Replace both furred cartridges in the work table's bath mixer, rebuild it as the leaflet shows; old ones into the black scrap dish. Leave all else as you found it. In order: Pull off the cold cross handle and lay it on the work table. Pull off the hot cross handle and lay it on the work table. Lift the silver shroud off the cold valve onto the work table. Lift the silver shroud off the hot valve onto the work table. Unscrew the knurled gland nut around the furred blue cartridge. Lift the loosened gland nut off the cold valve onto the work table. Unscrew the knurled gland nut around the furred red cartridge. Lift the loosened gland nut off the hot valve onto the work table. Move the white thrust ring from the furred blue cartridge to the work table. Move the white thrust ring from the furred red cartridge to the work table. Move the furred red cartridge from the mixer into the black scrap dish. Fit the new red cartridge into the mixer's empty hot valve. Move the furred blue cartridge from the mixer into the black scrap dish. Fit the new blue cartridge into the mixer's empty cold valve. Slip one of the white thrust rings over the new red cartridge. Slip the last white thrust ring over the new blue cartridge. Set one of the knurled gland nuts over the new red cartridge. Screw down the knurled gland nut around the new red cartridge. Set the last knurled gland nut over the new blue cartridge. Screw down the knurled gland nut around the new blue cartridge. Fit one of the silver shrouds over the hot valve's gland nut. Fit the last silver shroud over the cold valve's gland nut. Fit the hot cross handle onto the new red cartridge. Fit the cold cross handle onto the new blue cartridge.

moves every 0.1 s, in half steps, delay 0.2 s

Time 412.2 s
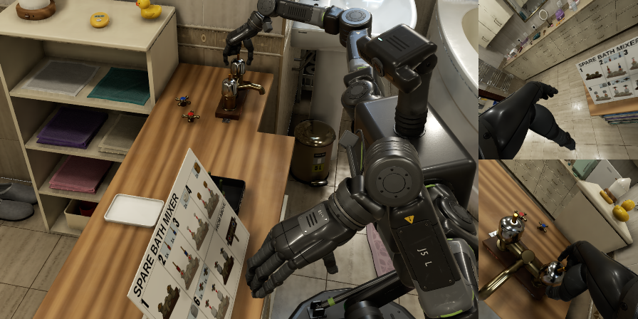C539 R500732660500600500400500495039t515509624i514584625m506543571r490540562l478540555e587680620 L517658373500600500599500515096t515512623i521394624m504394625r487393622l472396602e579673352

R501474497m500501500r500500502
R499452498m500500498r500500502l500500502
R498436497500498500500r500500502l500500502
R491444489500496500500
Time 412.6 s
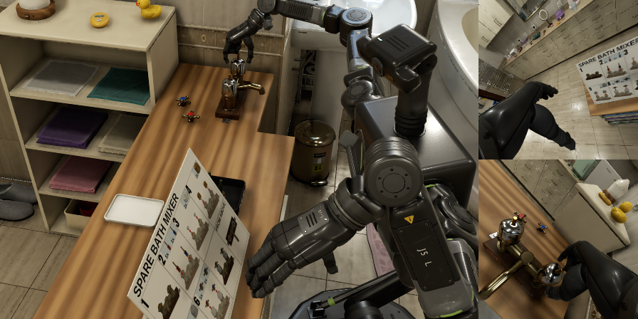C539 R500729660500600500400500495040t515509624i514584625m506544576r490540564l479540557e587680620 L517658373500600500599500515096t515512623i521394624m504394625r487393622l472396602e579673352

R480464475500492500500l501500501
R465492456500484500500
R451512441500478500500
R442528430500474500500
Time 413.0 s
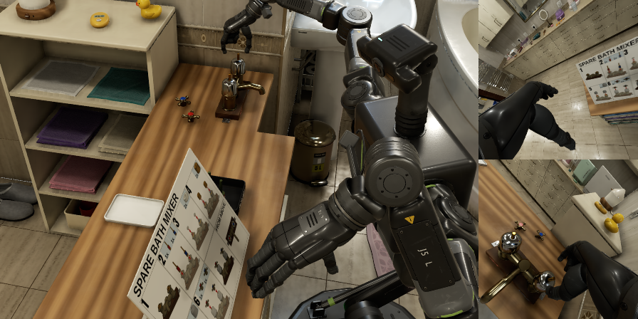C539 R498719656500600500400500491039t515509624i514584625m506543574r490540566l479540559e586679619 L517658373500600500599500515096t515512623i521394624m504394625r487393622l472396602e579673352

R440536426500472500500
R439544425500472500500
R440546426500474500500
R438546427500472500500
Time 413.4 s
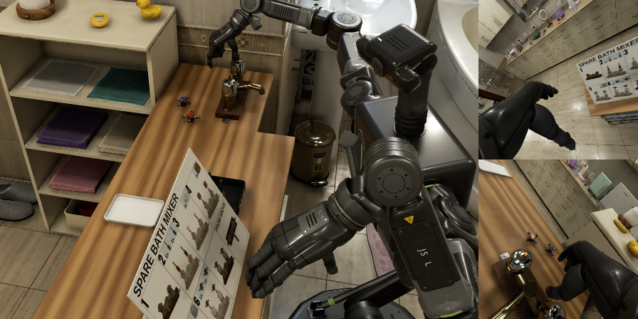C539 R485726642500600500404500471039t515509624i514584625m506543574r490540566l479540559e579683620 L517658373500600500599500515096t515512623i521394624m504394625r487393622l472396602e579673352

R438546427500472500500
R439548425500472500500
R443548427500474500500
R449544437498478501500
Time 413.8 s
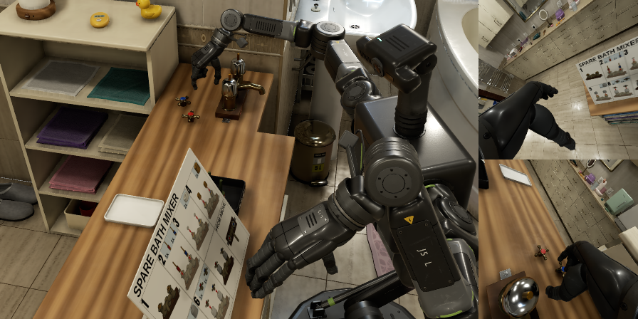C539 R472737626500600500412501453039t515509624i514584625m506543574r490540566l479540559e568691620 L517658373500600500599500515096t515512623i521394624m504394625r487393622l472396602e579673352

R458540448498482501500
R474534469501488502500
R488528484
R500514496
